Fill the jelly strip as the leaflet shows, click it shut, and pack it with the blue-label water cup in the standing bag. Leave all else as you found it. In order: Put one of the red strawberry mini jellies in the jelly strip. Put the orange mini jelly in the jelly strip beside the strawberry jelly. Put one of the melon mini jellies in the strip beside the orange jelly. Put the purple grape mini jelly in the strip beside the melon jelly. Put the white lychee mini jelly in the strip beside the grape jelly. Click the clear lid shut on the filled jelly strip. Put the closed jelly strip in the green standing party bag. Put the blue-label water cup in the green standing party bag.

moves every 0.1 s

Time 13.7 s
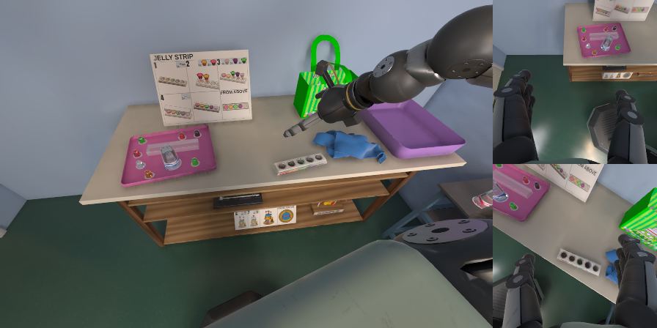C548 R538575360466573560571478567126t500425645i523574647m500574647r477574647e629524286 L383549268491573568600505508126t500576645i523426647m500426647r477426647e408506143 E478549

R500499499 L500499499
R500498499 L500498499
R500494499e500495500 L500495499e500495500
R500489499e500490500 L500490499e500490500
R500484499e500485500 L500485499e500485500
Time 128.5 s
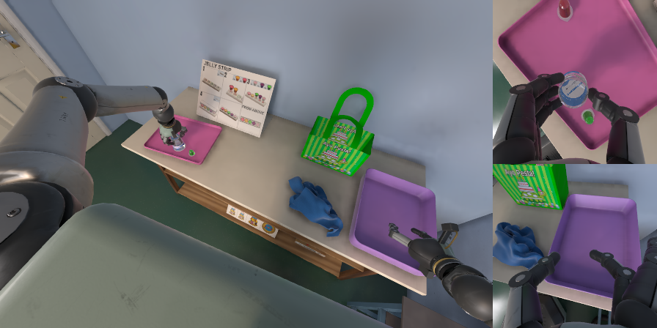C554 R621649295515564575598500481046t500467645i523603629m500531646r477602629e633565176 L406676410484594530587499549041t500528644i523476646m500468647r477475646e403563330 E522555

L499493499m500515497
L499485499t500487497m500516497r500505499e497489500
L499465498
L499446496501500501500
L496440489503500501500
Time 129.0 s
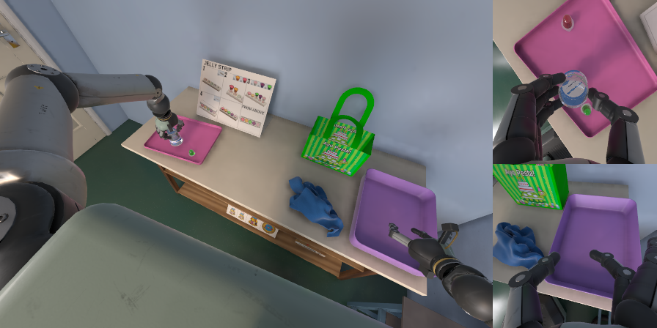C555 R621649295515564575598500481046t500467645i523603629m500531646r477602629e633565175 L406662409483594531587500549041t500528644i523477645m500469647r477477646e397554327 E522555

L492443481504500502500
L488446475505500503500
L487449472507500504500
L485452467508500504500
L484453465508500504500
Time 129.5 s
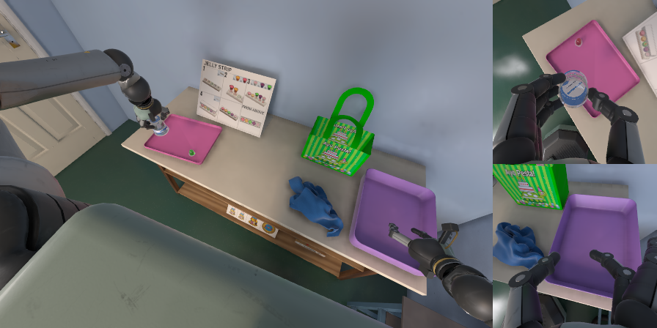C554 R621649295515564575598500481046t500467645i523603629m500531646r477602629e633565176 L400634396478589541587499549041t500528645i523477646m500469647r477477646e377546308 E522555

L483456462508500505500
L484461464508500505500
L489475477506500503500
hold
hold
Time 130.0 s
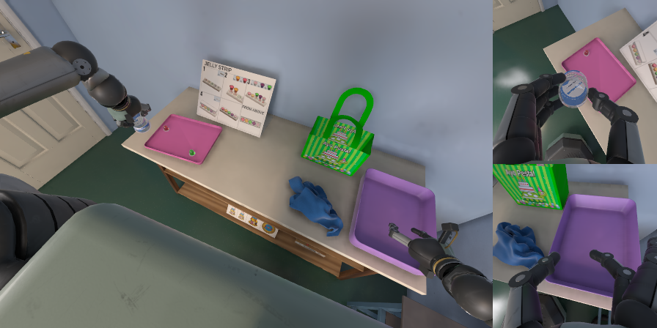C554 R621649295515564576598500481046t500467645i523603629m500531646r477602629e633565177 L394618383473582551588499548041t500528645i523477646m500469647r477477646e366550291 E522555

hold
hold
B500499495
B501498487
L501497498 B501497477
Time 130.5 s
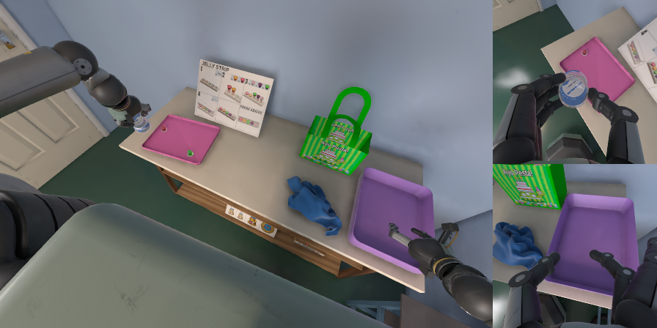C554 R621649295515564575598500481046t500467645i523603629m500531646r477602629e634565176 L394618382473582551588499548041t500528645i523477646m500469647r477477646e367550291 E522555

B502496467
B502494458
B502493450
B502492443
B503492436
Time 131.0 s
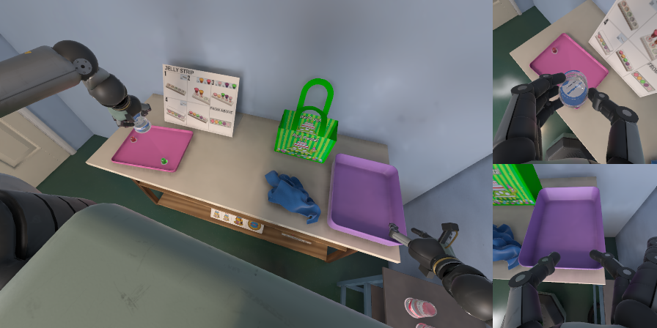C554 R621649295515564575598500481046t500467645i523603629m500531646r477602629e633565176 L394618382473582550588499548041t500528645i523477646m500469647r477477646e367550291 E522555

B503491430
B503490427
B504489424
B504489421
B503489421
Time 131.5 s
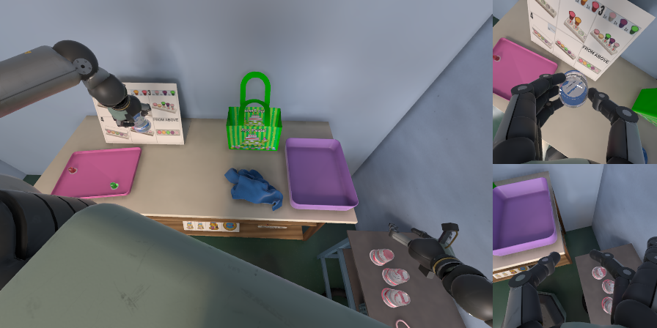C554 R621649295515564575598500481046t500467645i523603629m500531646r477602629e633565176 L394618382473582550588499548041t500528645i523477646m500469647r477477646e366550291 E522555

B503489421
B504490422
B503490425
B503490429
B503491434
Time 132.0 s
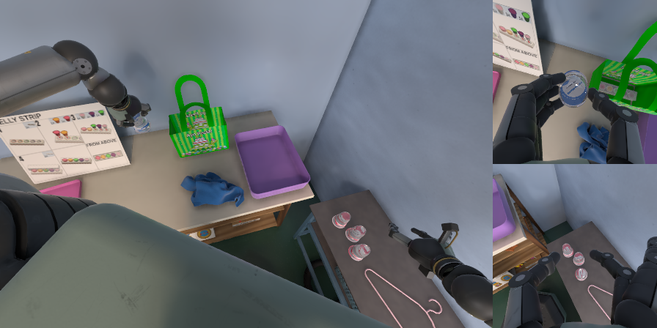C554 R621649295515564575598500481046t500467645i523603629m500531646r477602629e633565176 L394618382473582550588499548041t500528645i523477646m500469647r477477646e366550291 E522555

B503492441
Lm500516495r500502499 B502493448
B502494456
B502496465
B501497474
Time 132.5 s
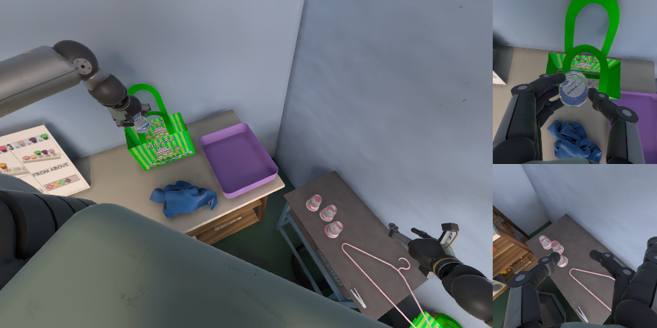C554 R621649295515564576598500481046t500467645i523603629m500531646r477602629e633565176 L394618382473582550587499548041t500528645i523477646m500469647r477477645e366550291 E522555

B501498483
B501499493
hold
hold
hold
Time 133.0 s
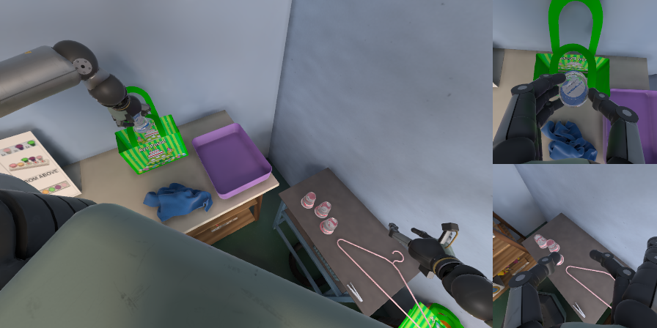C554 R621649295515564575598500481046t500467645i523603629m500531646r477602629e633565176 L394618382473582550587499548041t500528645i523477646m500469647r477477645e366550291 E522555

hold
hold
L490501521497500499500
L481507542493500497500
L483522539490500495500
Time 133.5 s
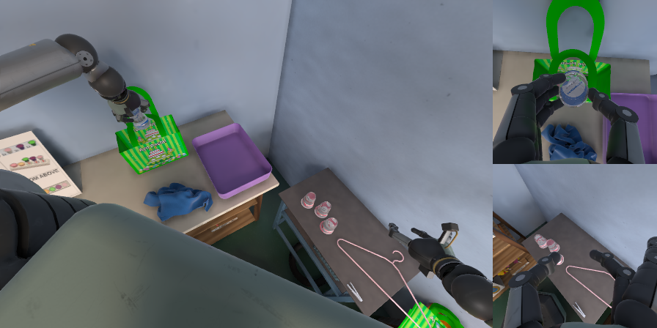C554 R621649295515564575598500481046t500467645i523603629m500531646r477602629e633565177 L389620392475585546587500549041t500528645i523477646m500469647r477477645e369548298 E522555

L488537525489500494500
L493544511490500495500
L497546502491500496500
L501545496495500497500
L502545494
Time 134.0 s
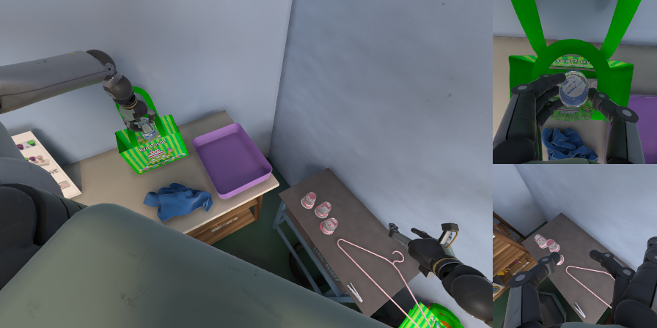C554 R621649295515564575598500481046t500467645i523603629m500531646r477602629e633565176 L386644398483594530587500549041t500528645i523477646m500469647r477477645e378549310 E522555

L503543494500500499500e509508511
L503540494t500485496i500504499m500513498r500504500
L502533496500500500500
L500526496
L501513497
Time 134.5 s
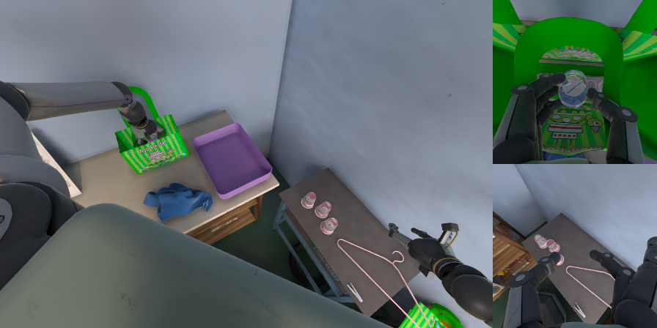C554 R621649295515564575598500481046t500467645i523603629m500531646r477602629e633565176 L387665396483594530587500549041t500527645i523477646m500468647r477477646e383554315 E522555

L501502498
hold
hold
L500498499
hold
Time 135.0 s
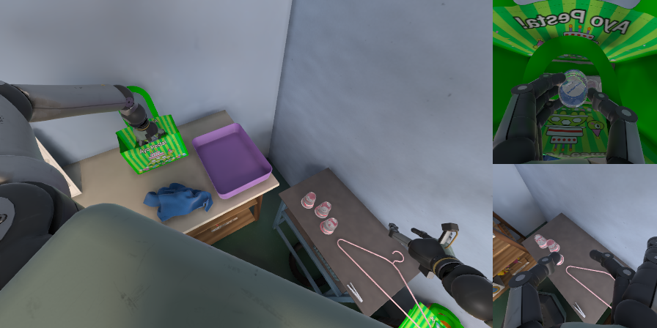C554 R621649295515564575598500481046t500467645i523603629m500531646r477602629e633565176 L387666396483594530587500549041t500527645i523477646m500468647r477477646e383555315 E522555

hold
hold
L500499498
L500501499
L500503499
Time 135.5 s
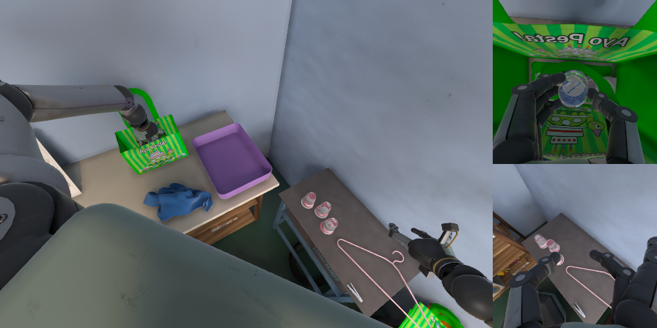C554 R621649295515564575598500481046t500467645i523603629m500531646r477602629e633565176 L387666396483594530587500549041t500527645i523477646m500468647r477477646e383555316 E522555

L500503499
L500503499
L501503499
L500498498
L500497498
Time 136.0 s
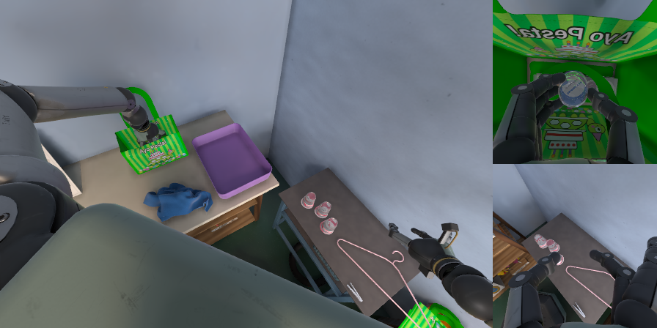C554 R621649295515564575598500481046t500467645i523603629m500531646r477602629e633565176 L387668396483594530587500549041t500527645i523477646m500468647r477477646e384555316 E522555

hold
hold
hold
hold
hold
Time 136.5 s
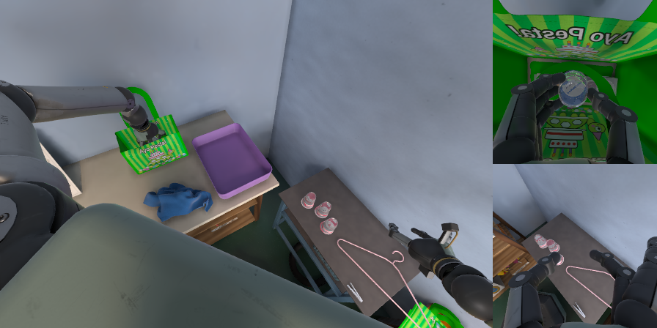C554 R621649295515564575598500481046t500467645i523603629m500531646r477602629e633565176 L387668396483594530587500549041t500527645i523477646m500468647r477477646e384555316 E522555

hold
Lt500485495i500505499
Lt500489497i500502500m500511498r500501499
L500497499t500501499i500493500m500501499r500492500
Lt500513501i500485501m500493500r500485501
L500496499t500516500i500485501m500491499r500484501
L500493498t500516500i500488500m500491499r500488500
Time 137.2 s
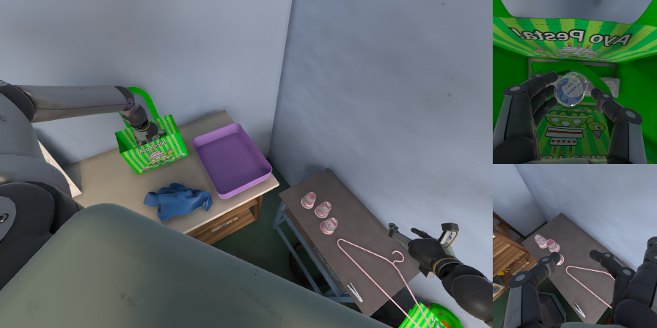C554 R621649295515564575598500481046t500467645i523603629m500531646r477602629e633565176 L387667396483594530587500549059t500538645i523464647m500461647r477463647e384555316 E522555

L501481498t500508500
L501468497m500499500
L500461497
L500457496i500499500
L502454494
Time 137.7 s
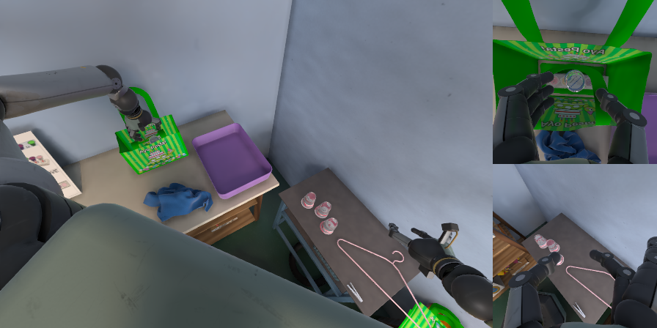C554 R621649295515564575598500481046t500467645i523603629m500531646r477602629e633565176 L388648395483594530587500549066t500543645i523459646m500459647r477459646e378550310 E522555

L504450492501500501500
L506456487505500503500
L508464483509500505500
L510471480513500507500
L511475478515500508500
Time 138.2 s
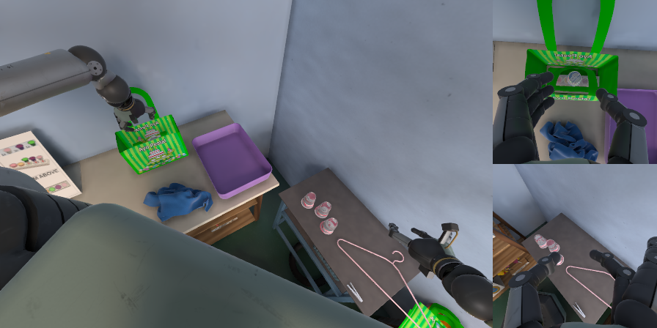C554 R621649295515564575598500481046t500467645i523603629m500531646r477602629e633565176 L392627387475586544588500548066t500543645i523459646m500459647r477459646e370549298 E522555

L512478477516499508500
L511480478515499508500
L507488486509500505500
L503495495
L500499499501500500500
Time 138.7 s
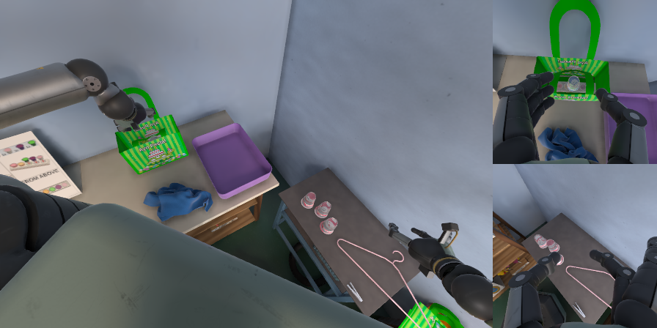C554 R621649295515564575598500481046t500467645i523603629m500531646r477602629e633565176 L396620381467574558587500549066t500543645i523459646m500459647r477459646e366550290 E522555

L499500500
hold
hold
hold
hold
hold
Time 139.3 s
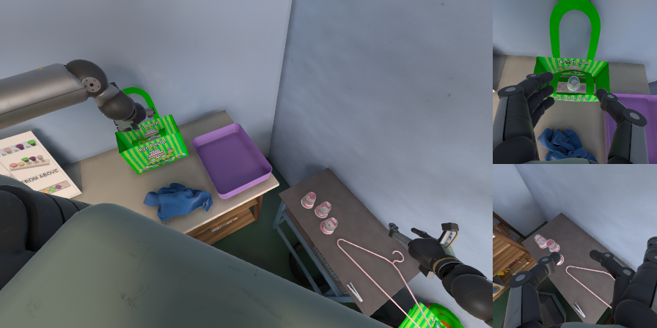C554 R621649295515564575598500481046t500467645i523603629m500531646r477602629e633565176 L395620381467574559587500549066t500543645i523459646m500459647r477459646e366551289 E522555

hold
hold
hold
hold
hold
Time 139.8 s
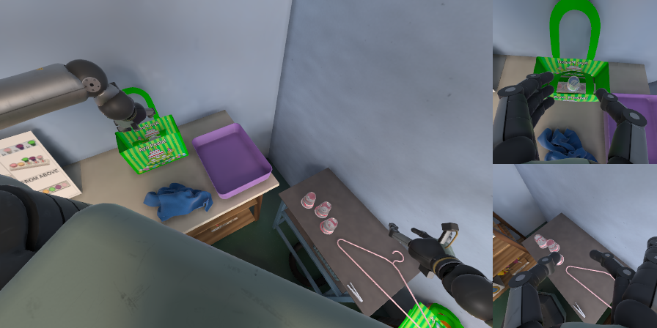C554 R621649295515564575598500481046t500467645i523603629m500531646r477602629e633565176 L395620381467574559587500549066t500543645i523459646m500459647r477459646e366551289 E522555

hold
hold
hold
hold
hold
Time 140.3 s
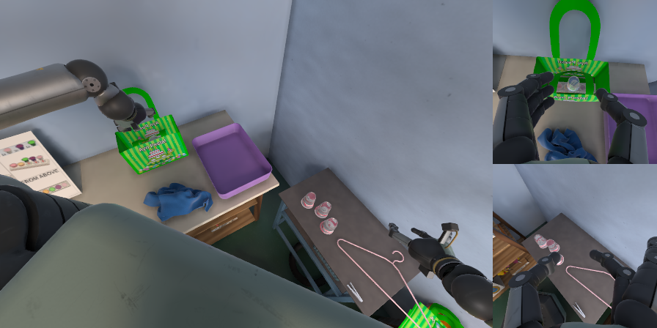C554 R621649295515564575598500481046t500467645i523603629m500531646r477602629e633565176 L395620381467574559587500549066t500543645i523459646m500459647r477459646e366551289 E522555

done
